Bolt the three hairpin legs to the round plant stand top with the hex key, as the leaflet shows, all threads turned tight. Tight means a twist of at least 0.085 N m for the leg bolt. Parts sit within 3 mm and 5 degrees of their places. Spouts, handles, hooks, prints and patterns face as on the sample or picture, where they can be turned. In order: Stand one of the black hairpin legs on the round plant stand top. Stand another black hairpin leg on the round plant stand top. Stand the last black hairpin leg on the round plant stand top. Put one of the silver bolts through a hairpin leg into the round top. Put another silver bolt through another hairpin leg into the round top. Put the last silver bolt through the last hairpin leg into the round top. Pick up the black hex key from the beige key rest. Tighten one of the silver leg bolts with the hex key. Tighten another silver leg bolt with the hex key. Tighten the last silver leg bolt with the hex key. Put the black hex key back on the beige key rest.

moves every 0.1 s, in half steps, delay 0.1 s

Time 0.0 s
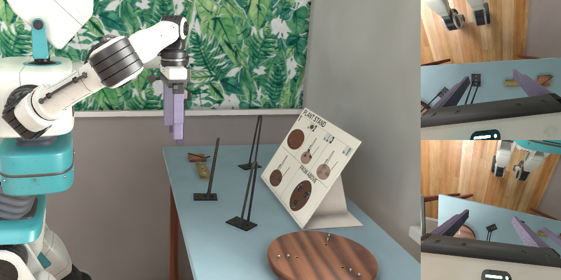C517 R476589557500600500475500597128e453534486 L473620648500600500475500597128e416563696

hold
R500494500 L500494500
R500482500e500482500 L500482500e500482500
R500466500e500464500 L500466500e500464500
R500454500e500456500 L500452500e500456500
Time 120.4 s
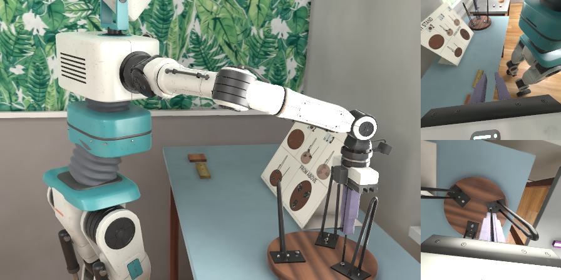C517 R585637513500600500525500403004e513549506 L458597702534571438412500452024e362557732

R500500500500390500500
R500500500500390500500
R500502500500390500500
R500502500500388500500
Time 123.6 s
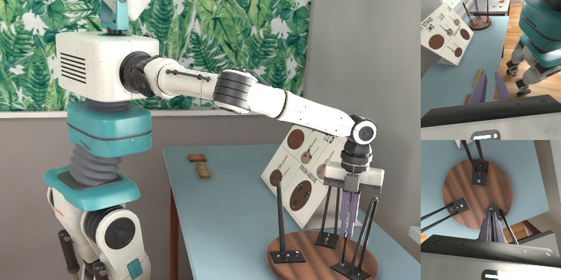C517 R585640513500600500587500451004e514551506 L458597702534571438412500452024e362557732

R500502500500610500500
R500502500500610500500
R500502500500610500500
R500502500500610500500
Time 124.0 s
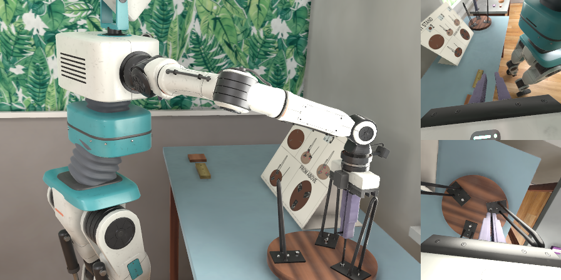C517 R585640513500600500523500403004e514551506 L458597702534571438412500452024e362557732

R500502500500610500500
R500502500500610500500
R500502500500610500500
R500502500500610500500
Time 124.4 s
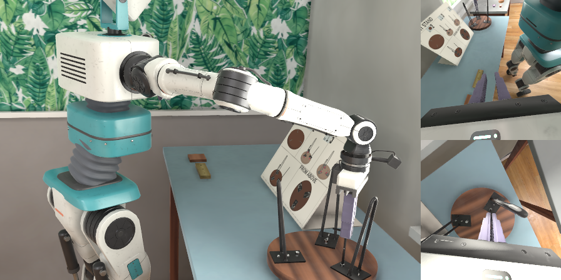C517 R585640513500600500443500418004e514550506 L458597702534571438412500452024e362557732

R500502500500610500500
R500502500500610500500
R500502500500610500500
R500502500500612500500
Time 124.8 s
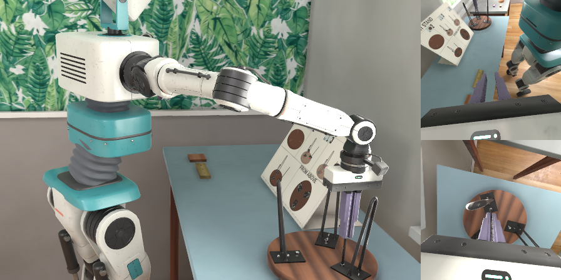C517 R585640513500600500401500487004e514550506 L458597702534571438412500452024e362557732

R500502500500612500500
R500502498500602500500
R500502498500564500500
hold
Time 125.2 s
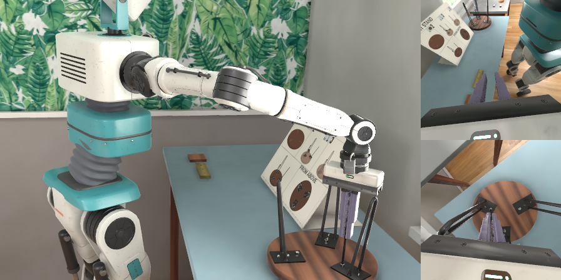C517 R585640513500600500420500560004e514549506 L458597703534571438412500452024e362557732

hold
hold
R500492500500498500500
R500482500500492500500
R500482500500474500500
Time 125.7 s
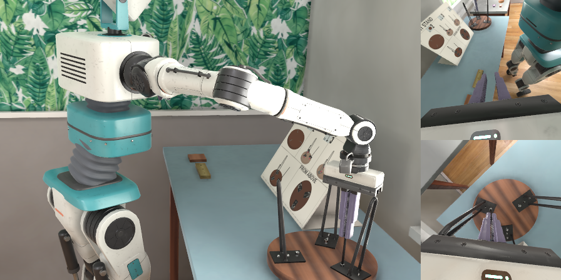C517 R585639513500600500422500563004e514549506 L458597702534571438412500452024e362557732

R500490500500454500500
R502498500500428500500
R502500498500408500500
R500502500500400500500
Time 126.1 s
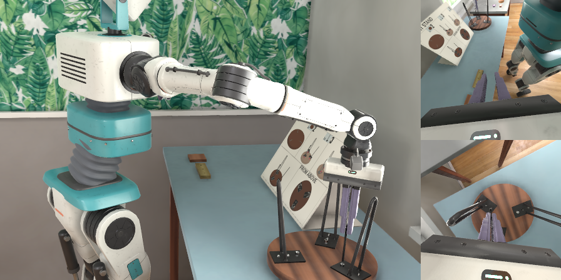C517 R585637513500600500406500533004e513548506 L458597702534571438412500452024e362557732

R500502500500398500500
R502502500500396500500
R502500500500398500500
R500500500500398500500
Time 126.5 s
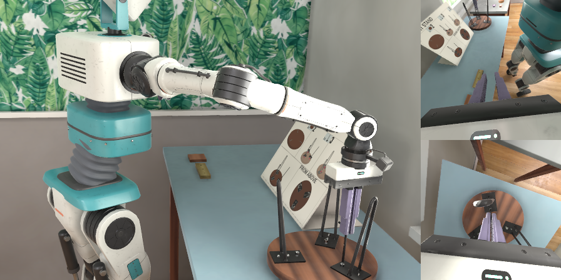C517 R585637513500600500410500457004e514549506 L458597702534571438412500452024e362557732

R500500500500396500500
R500500500500396500500
R500500502500404500500
R500500500500442500500
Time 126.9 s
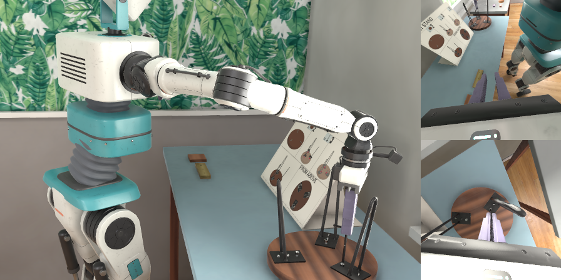C517 R585637513500600500466500406004e514549506 L458597702534571438412500452024e362557732

R500500500500480500500
hold
hold
R500506500
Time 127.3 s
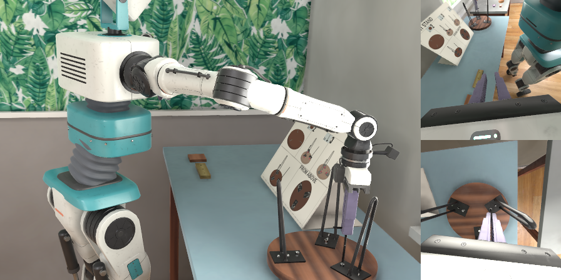C517 R585637513500600500492500400004e514549506 L458597702534571438412500452024e362557732

R500510498
R500512498
R500510500500506500500
R500506500500530500500
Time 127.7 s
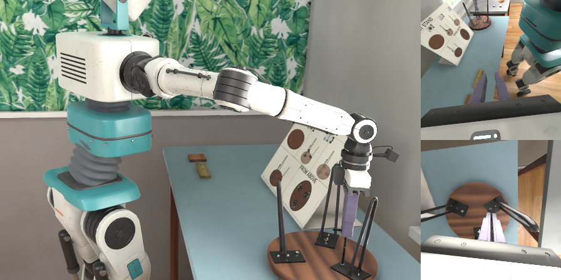C517 R585639513500600500491500400004e514550507 L458597702534571438412500452024e362557732

R500504500500560500500
R500502500500586500500
R500502500500596500500
R500502500500570500500
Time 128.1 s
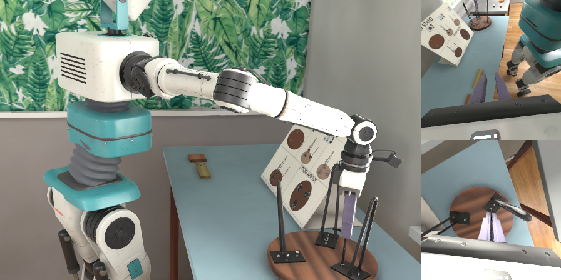C517 R585640513500600500460500408004e514550507 L458597703534571438412500452024e362557732

R500502500500538500500
R500502500500518500500
R500502500500508500500
R500502500500504500500
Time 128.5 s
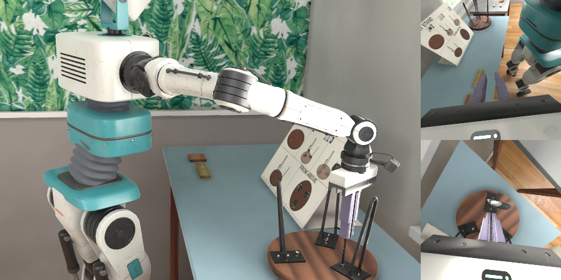C517 R585640513500600500424500436004e514550507 L458597702534571438412500452024e362557732

hold
hold
R500502500500532500500
R500502500500566500500
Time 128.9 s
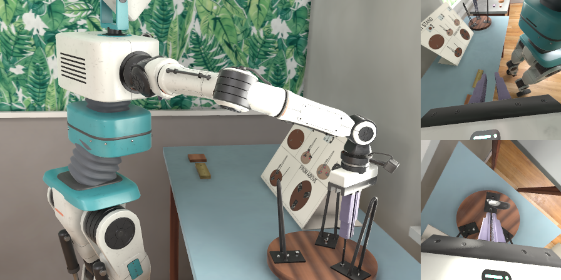C517 R585640513500600500422500437004e514550507 L458597702534571438412500452024e362557732

R500502500500576500500
R500502500500574500500
R500502500500556500500
R500502500500534500500
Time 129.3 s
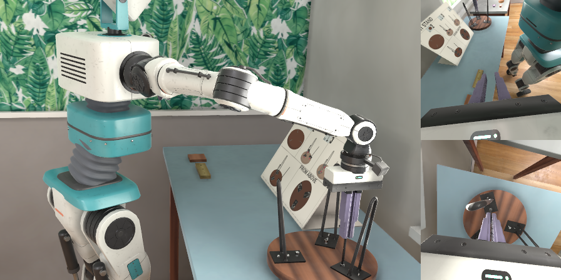C517 R585640513500600500401500484004e514550507 L458597702534571438412500452024e362557732

R500502500500518500500
R500502500500510500500
hold
R500502498500504502500
